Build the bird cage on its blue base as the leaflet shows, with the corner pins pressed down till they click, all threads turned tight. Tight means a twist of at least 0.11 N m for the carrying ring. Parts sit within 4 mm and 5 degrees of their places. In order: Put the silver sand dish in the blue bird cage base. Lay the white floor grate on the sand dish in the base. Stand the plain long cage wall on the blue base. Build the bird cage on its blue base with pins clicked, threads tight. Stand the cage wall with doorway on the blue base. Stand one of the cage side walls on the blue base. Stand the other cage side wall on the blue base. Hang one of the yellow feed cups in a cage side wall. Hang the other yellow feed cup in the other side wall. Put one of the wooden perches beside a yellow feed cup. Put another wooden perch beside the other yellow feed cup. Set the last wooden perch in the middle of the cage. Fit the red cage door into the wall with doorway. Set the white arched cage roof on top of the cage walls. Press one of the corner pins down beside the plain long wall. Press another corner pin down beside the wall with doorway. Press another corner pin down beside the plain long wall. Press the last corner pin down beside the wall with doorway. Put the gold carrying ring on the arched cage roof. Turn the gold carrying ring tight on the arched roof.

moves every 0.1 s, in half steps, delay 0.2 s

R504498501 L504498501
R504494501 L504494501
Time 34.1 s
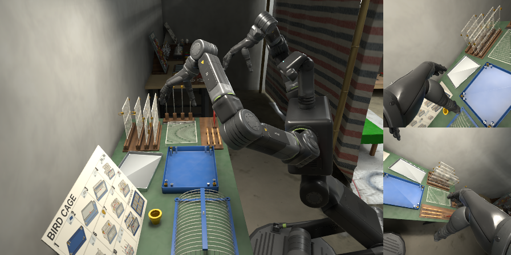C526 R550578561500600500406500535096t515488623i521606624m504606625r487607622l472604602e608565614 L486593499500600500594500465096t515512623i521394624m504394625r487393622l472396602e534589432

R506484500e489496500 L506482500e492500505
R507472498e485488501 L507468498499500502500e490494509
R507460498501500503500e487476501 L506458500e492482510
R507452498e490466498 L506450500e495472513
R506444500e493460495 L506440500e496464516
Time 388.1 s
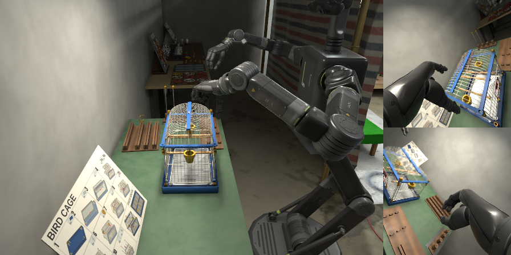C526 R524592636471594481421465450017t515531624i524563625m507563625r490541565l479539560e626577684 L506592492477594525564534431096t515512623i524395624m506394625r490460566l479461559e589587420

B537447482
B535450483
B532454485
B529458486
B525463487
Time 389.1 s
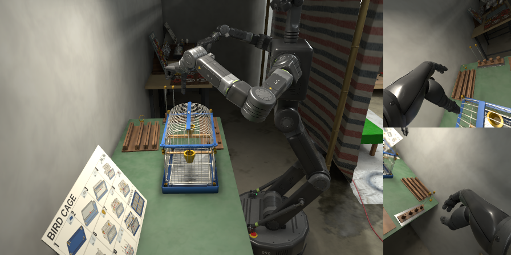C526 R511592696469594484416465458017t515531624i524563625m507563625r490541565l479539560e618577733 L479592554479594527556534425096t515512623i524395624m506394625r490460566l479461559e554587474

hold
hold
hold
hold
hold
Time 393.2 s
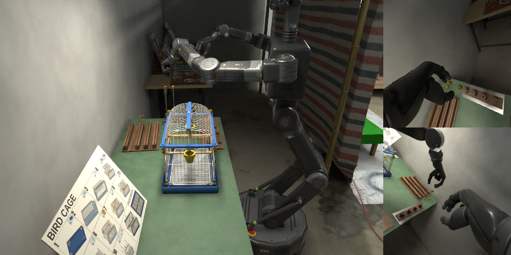C526 R511592697469594484416465458017t515531624i524563625m507563625r490541565l479539560e617577734 L467612654500600500572500430030t515476624i523431626m506431625r490460566l478461560e520582569

hold
hold
L503526503
L505554508
L507564509
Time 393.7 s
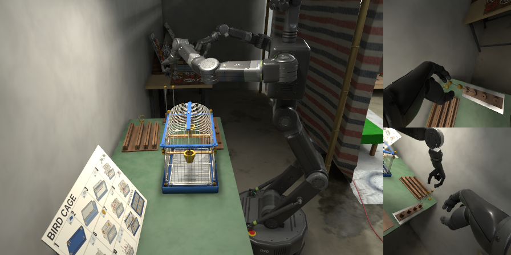C526 R511592697469594484416465458017t515531624i524563625m507563625r490541565l479539560e617577734 L467613654500600500572500430030t515476624i523431626m506431625r490460566l478461560e520583569

L506552507501500503500e503520499
L504538501e500506496
L503526497e498500495
L501514496
L501504496
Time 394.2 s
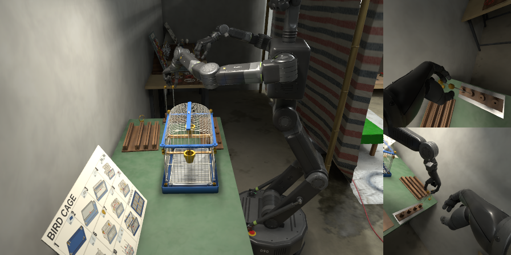C526 R511592697469594484416465458017t515531624i524563625m507563625r490541565l479539560e617577734 L467626656499600500572501430030t515476624i523431626m506431625r490460566l478461560e520588569

hold
Lt500498500i500503500m500503500
Lt500495500i500506500m500505500
hold
Lt500496500i500506500m500505500
Lt500497500i500506500m500505500
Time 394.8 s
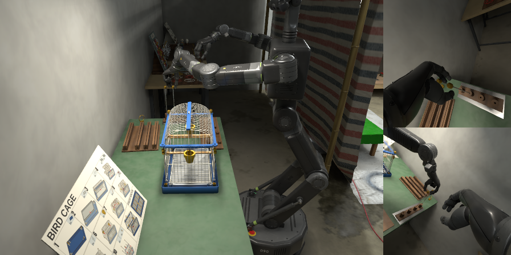C526 R511592697469594484416465458017t515531624i524563625m507563625r490541565l479539560e617577734 L467627656499600500572501430023t515473624i523435626m506435625r490460566l478461560e520588568

Lt500497500i500506500m500505500
Lt500497500i500506500m500505500
Lt500496500i500506500m500505500
Lt500501500i500502499m500505500
Lm500505500
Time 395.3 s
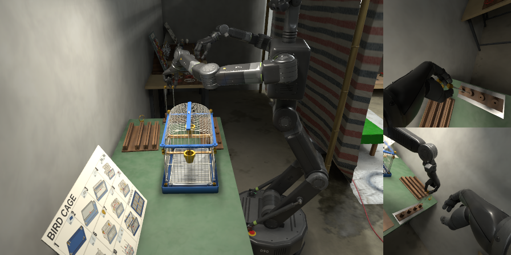C526 R511592697469594484416465458017t515531624i524563625m507563625r490541565l479539560e617577734 L467627656499600500572501430011t515469624i524443626m506442625r490460566l478461560e520588568

Lt501495499i499504499m500501499
Lt501487497i499506499m500502498r500500498l501500498
Li499507499r500500497
Lt501487497i499508498m499504498l501499497
Li498508497m499505498r500500497l501500497
